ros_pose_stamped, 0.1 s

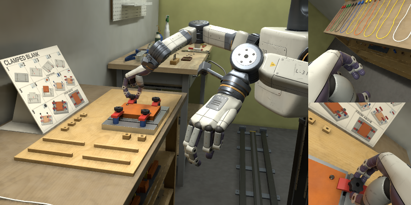R 543 -368 88, 3 -1 -100, 82 -57 3, 25, tips 15 27 124, 23 68 125, 5 66 125, -10 43 56, -22 42 51. L 504 413 167, 4 0 -100, -85 -53 -4, 32, tips 15 -23 124, 23 -70 126, 6 -70 125, -10 -40 66, -22 -39 59. Base. Camera 752 1081 494, -20 -94 -29, -98 20 3
right_pose: {position: {x: 0.5432, y: -0.3678, z: 0.0876}, orientation: {x: 0.886, y: 0.464, z: 0.012, w: 0.013}}
right_gripper: {position: 0.0249}
right_thumb: {thumb_x: 0.0148, thumb_y: 0.0269, thumb_z: 0.1242}
right_index: {index_x: 0.0235, index_y: 0.0679, index_z: 0.1255}
right_middle: {middle_x: 0.0051, middle_y: 0.0657, middle_z: 0.1250}
right_ring: {ring_x: -0.0102, ring_y: 0.0431, ring_z: 0.0560}
right_little: {little_x: -0.0219, little_y: 0.0420, little_z: 0.0510}
left_pose: {position: {x: 0.5044, y: 0.4126, z: 0.1668}, orientation: {x: -0.874, y: 0.485, z: -0.017, w: 0.012}}
left_gripper: {position: 0.0321}
left_thumb: {thumb_x: 0.0148, thumb_y: -0.0233, thumb_z: 0.1245}
left_index: {index_x: 0.0235, index_y: -0.0704, index_z: 0.1258}
left_middle: {middle_x: 0.0062, middle_y: -0.0703, middle_z: 0.1254}
left_ring: {ring_x: -0.0100, ring_y: -0.0402, ring_z: 0.0657}
left_little: {little_x: -0.0216, little_y: -0.0394, little_z: 0.0595}
base: {forward: 0.0000, left: 0.0000, turn_left: 0.000}

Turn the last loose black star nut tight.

right_pose: {position: {x: 0.5439, y: -0.3660, z: 0.0876}, orientation: {x: 0.974, y: 0.228, z: 0.004, w: 0.014}}
right_gripper: {position: 0.0098}
right_thumb: {thumb_x: 0.0187, thumb_y: 0.0548, thumb_z: 0.1142}
right_index: {index_x: 0.0216, index_y: 0.0515, index_z: 0.1205}
right_middle: {middle_x: 0.0053, middle_y: 0.0529, middle_z: 0.1201}
right_ring: {ring_x: -0.0104, ring_y: 0.0433, ring_z: 0.0559}
right_little: {little_x: -0.0213, little_y: 0.0412, little_z: 0.0516}
left_pose: {position: {x: 0.5049, y: 0.4128, z: 0.1663}, orientation: {x: -0.874, y: 0.486, z: -0.017, w: 0.011}}
left_gripper: {position: 0.0317}
left_thumb: {thumb_x: 0.0150, thumb_y: -0.0233, thumb_z: 0.1245}
left_middle: {middle_x: 0.0062, middle_y: -0.0703, middle_z: 0.1255}
left_ring: {ring_x: -0.0100, ring_y: -0.0402, ring_z: 0.0658}
left_little: {little_x: -0.0215, little_y: -0.0396, little_z: 0.0588}
